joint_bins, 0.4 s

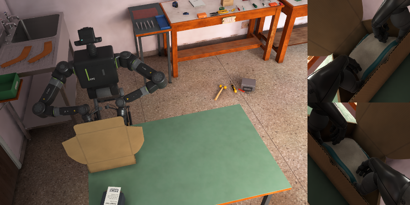R joints 61 37 -81 119 27 -75 64, 434 -66 61, 5 -1 -100, 95 32 4, 27, tips 15 26 124, 21 68 125, 4 68 125, -12 67 122, -28 70 109. L joints 85 41 -110 122 29 -64 85, 432 99 62, 6 0 -100, -96 27 -5, 27, tips 15 -25 124, 21 -68 126, 4 -68 125, -13 -68 122, -27 -69 109. Torso joints 289. Base. Camera 1712 236 1499, -73 7 -68, 17 98 -8

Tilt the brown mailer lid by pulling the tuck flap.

129 128 129 128 130 127 128 71 128 128 128 128 127 128 128 128 128 128 128 128 128 128 128 129 129 129 129 130 127 127 69 128 128 128 128 128 128 128 128 128 128 128 128 128 128 128 128 128 128 128
